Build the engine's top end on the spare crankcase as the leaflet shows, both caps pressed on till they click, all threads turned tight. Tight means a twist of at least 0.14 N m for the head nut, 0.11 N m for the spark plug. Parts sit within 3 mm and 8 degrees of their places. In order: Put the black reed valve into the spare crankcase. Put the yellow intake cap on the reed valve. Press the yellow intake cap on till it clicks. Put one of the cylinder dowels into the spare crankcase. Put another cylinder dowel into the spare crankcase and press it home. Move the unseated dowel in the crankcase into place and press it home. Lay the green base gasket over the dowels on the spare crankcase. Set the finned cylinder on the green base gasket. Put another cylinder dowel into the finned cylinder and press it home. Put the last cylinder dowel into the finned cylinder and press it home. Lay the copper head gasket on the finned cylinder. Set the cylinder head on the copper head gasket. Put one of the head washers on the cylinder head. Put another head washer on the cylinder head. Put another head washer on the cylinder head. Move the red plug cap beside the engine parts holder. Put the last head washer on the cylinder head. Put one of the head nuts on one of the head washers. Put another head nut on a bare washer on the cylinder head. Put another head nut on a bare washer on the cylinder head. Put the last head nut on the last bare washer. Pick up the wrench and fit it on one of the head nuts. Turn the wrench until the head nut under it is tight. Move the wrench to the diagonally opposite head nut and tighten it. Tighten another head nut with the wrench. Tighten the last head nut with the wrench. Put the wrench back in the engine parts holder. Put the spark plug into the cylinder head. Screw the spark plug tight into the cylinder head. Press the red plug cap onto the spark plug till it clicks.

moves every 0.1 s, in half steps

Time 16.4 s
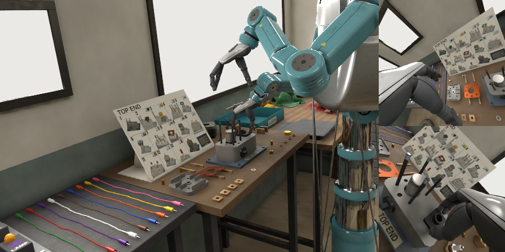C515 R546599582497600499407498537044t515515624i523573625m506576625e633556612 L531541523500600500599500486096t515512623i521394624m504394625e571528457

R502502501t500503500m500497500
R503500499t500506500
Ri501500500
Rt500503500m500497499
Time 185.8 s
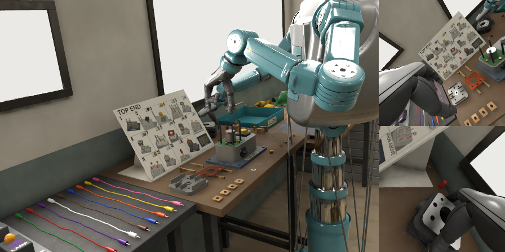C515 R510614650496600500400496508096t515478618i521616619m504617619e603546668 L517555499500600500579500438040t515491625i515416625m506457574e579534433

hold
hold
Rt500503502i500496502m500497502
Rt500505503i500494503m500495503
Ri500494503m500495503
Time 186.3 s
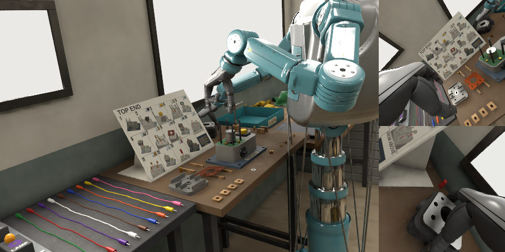C515 R510614650496600500400496508096t515479619i521614620m504615620e603546667 L517555499500600500579500438040t515491625i515416625m506457574e579534433

Ri500496503m500495503
Rt500501500i500501500m500495503
Ri500501499m500495502
Rm500495502
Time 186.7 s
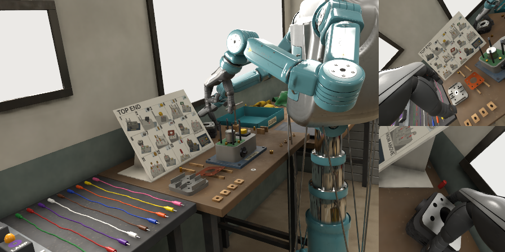C515 R509614650496600500400496508096t515482620i521614621m504609624e603546668 L517555499500600500579500438040t515491625i515416625m506457574e579534433

R504504500m500495501
Rm500496500
Rm500495500
Ri500496501m500501500
Rt500520505i500479507m500493501
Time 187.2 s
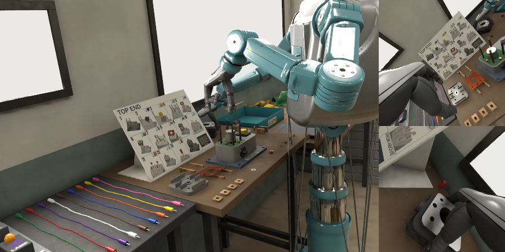C515 R509614650496600500400496508096t515482620i521612622m504604625e603546668 L517555499500600500579500438040t515491625i515416625m506457574e579534433

Rt501542505i499466508m500485501
Rt502559500i499456506m500479500
Rm500479500
hold
hold
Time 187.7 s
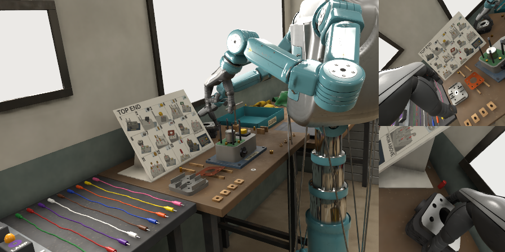C515 R510613650496600500400496508096t515487622i521607624m504602626e603546668 L517555499500600500579500438040t515491625i515416625m506457574e579534433

R502496501m500478499
R502482501
R500458500
R498436499502500501500m500474499
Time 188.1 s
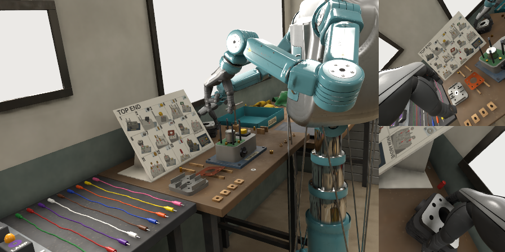C515 R510611650497600500400497508096t516490623i521608623m504605626e604545669 L517555499500600500579500438040t515491625i515416625m506457574e579534433

R494404499
R498380499t501552496i499462502m501471497
R497380501t504551487i500460483m501474494e495452531 L500502500
R497400501t506542473i499458476m501462490e493456525
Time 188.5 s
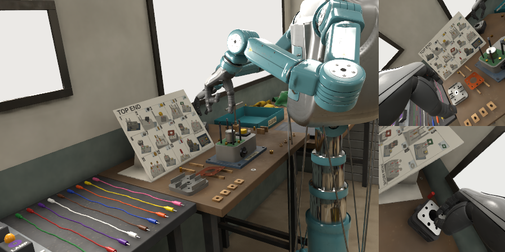C515 R510588650495600501400495508006t517544620i521559625m505572623e604536675 L517555499500600500579500438040t515491625i515416625m506457574e579534433

R501412498t498490505i500497501m500499503e491462520
R503446497t499486507i499504503m500509505
R503480499i499502502m500509504
Rt500497502i500496500m500497501
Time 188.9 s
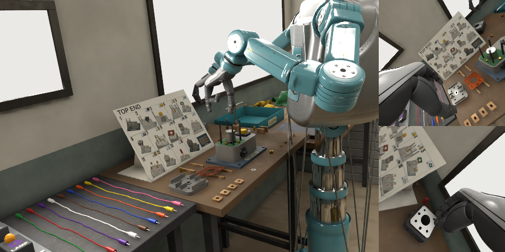C515 R510576649496600501400496508009t515538624i521557625m504567625e603531678 L517555499500600500579500438040t515491625i515416625m506457574e579534433

Rt500503500i500496500m500495500
R500500500t500504500i500495500m500495500
Rt500504500i500497500m500495500
R497506501t500493500i500508500m500499500
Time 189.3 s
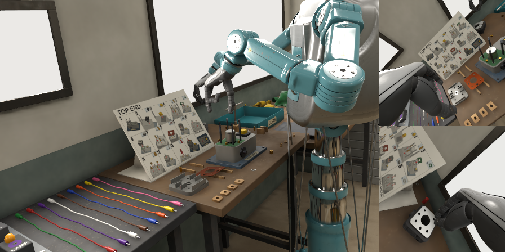C515 R510576649496600501400496508001t515540624i521552626m504560625e603531678 L517555499500600500579500438040t515491625i515416625m506457574e579534433

R490520502500502500500t500487500i500514500m500507500
R481540504500504500500t500482500i500519500m500513500
R469562506500506500500t500481500i500519500m500517500
R462576507500506500500t500481500i500519500m500518500
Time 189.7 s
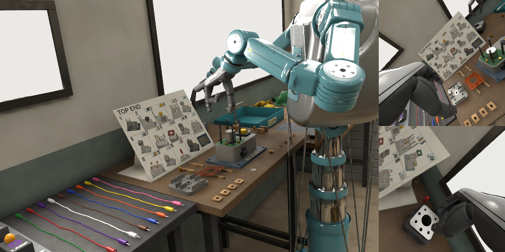C515 R507582650496600501401496510027t515526624i521568626m504569625e600535675 L517555499500600500579500438040t515491625i515416625m506457574e579534433

R460578506500506500500t500481500i500518500m500518500
R464570506t500481500i500518500m500517500
R476554505501504503500t500481500i500518500m500517500
R488536503t500482499i500514500m500518500
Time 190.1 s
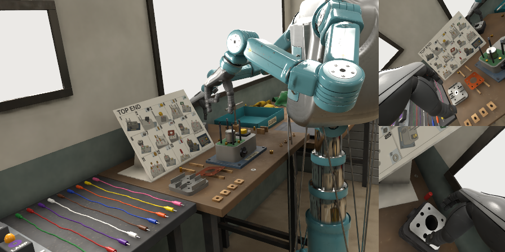C515 R499598651496600500401496513073t515503625i521591626m504591626e595542668 L517555499500600500579500438040t515491625i515416625m506457574e579534433

R497518503t500483495i500516495m500518497
R500506500500500500500t500484493i500515493m500517494
R500500500i500512493
Ri500510494
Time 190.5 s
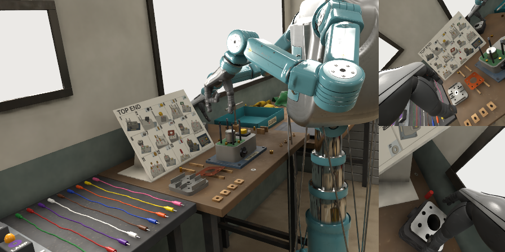C515 R498601652496600500401496514096t515481619i521609623m504613622e594543667 L517555499500600500579500438040t515491625i515416625m506457574e579534433

Ri500504497
hold
hold
hold
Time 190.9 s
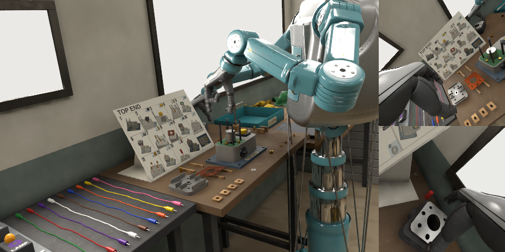C515 R498601652496600500401496514096t515478618i521616619m504617620e594543667 L517555499500600500579500438040t515491625i515416625m506457574e579534433

R498514499
R498528499
R501534498
R501532498
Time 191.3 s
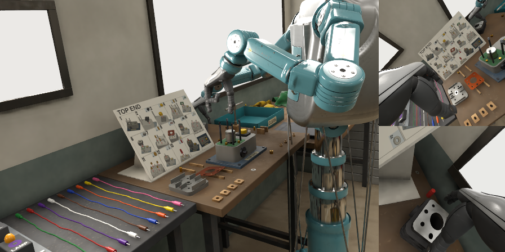C515 R498604652496600501401496514096t515477618i521616619m504617620e594544665 L517555499500600500579500438040t515491625i515416625m506457574e579534433

R501534498
R500534500
R500530500
R500526500
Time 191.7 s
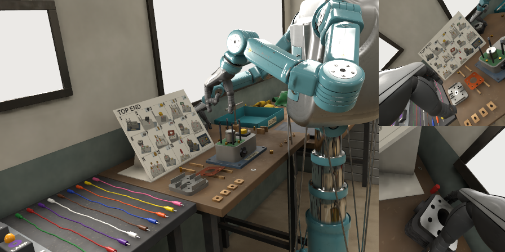C515 R498611651496600500401496514096t515477618i521616619m504617620e593547662 L517555499500600500579500438040t515491625i515416625m506457574e579534433

R500516500
hold
hold
Rt500503502i500495503m500496502
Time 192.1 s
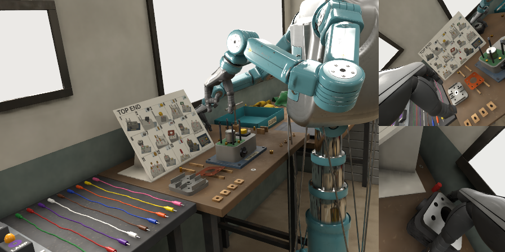C515 R498614651496600501401496514096t515477618i521616619m504617620e593547662 L517555499500600500579500438040t515491625i515416625m506457574e579534433

Rt500506503i500493504m500494503
Ri500493504m500494503
Rt500507504m500495503
Rt500501501i500498501m500495503
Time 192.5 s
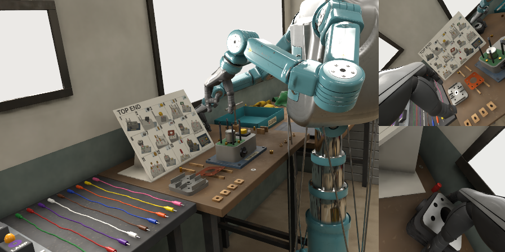C515 R498614651495600501401495514096t514479619i521612621m504609624e593547662 L517555499500600500579500438040t515491625i515416625m506457574e579534433

Rt501502500m500495502
Ri500497501m500495501
R500502500m500495500
Rm500495500
Ri500497501m500499500
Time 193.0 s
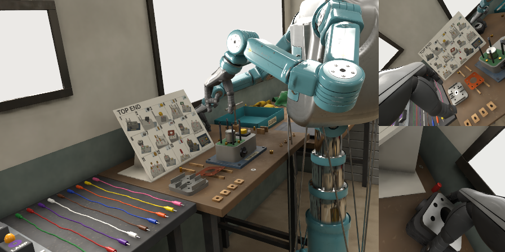C515 R498614651495600500401495514096t515482619i521611622m504603625e593547662 L517555499500600500579500438040t515491625i515416625m506457574e579534433

Rt500520505i499484505m500493501
Rt501542505i499470506m500485501
Rt502558500i499460504m500478500
Rm500477500
hold
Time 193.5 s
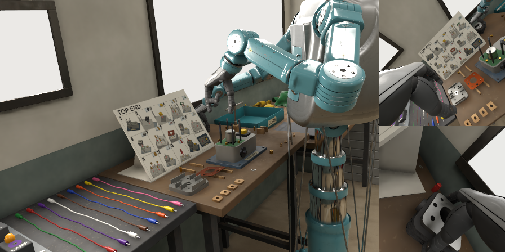C515 R498614651496600500401496514096t515488622i521605623m504603625e593547662 L517555499500600500579500438040t515491625i515416625m506457574e579534433

hold
R500496500m500476499
R497490501
R497484501
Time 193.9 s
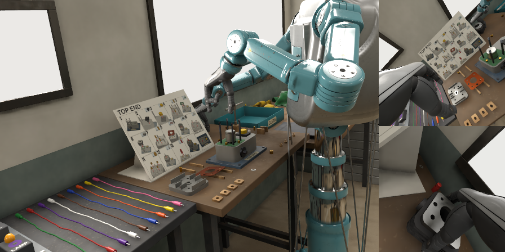C515 R498613651496600500401496514096t516490623i521607623m504605625e593547662 L517555499500600500579500438040t515491625i515416625m506457574e579534433

R496478500i499460504m500473499
hold
R496484500t500550497m500471499
hold
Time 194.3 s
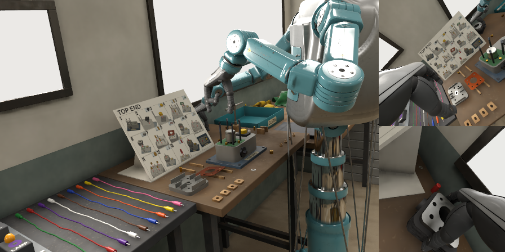C515 R498612651496600500401496514096t517491623i521608622m504607625e593547663 L517555499500600500579500438040t515491625i515416625m506457574e579534433

hold
Rt498549497i499458504m501470499
R498484499
R498480499
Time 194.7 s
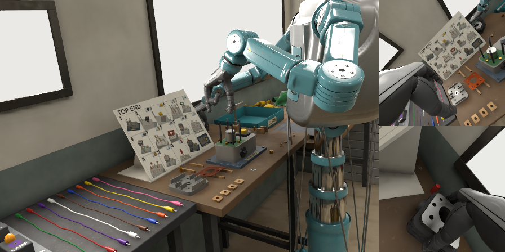C515 R498612652496600500401496514096t516491623i521607623m504605626e593547663 L517555499500600500579500438040t515491625i515416625m506457574e579534433

R501478498
R501478498
R501470498
R500470500t498549497
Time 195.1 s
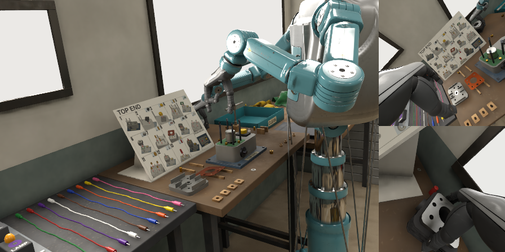C515 R498609652496600500401496514096t516490623i521608623m504606626e594546664 L517555499500600500579500438040t515491625i515416625m506457574e579534433

R500476500
R503486499
hold
hold
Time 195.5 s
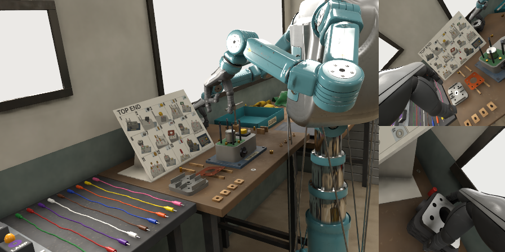C515 R498607651496600500401496514096t514492623i521607623m504605626e594545664 L517555499500600500579500438040t515491625i515416625m506457574e579534433

hold
R500472500
R500450500e499480517
R498420499e498470523
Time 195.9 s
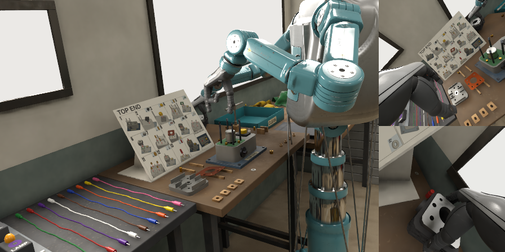C515 R498601652496600500401496514096t514491623i522607623m504606626e594544666 L517555499500600500579500438040t515491625i515416625m506457574e579534433

R501406498e499466526
R501390498e497462527
R503384499t500547498i499458504m501469499e495460526
R501382498e490460522
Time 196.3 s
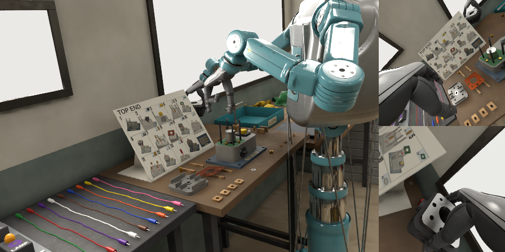C515 R498584651496600500401496514096t514491623i522608623m504607626e594537671 L517555499500600500579500438040t515491625i515416625m506457574e579534433

R503388499e490462517
R513408499e501468518
R529432498e514474522
R556460496e539478530
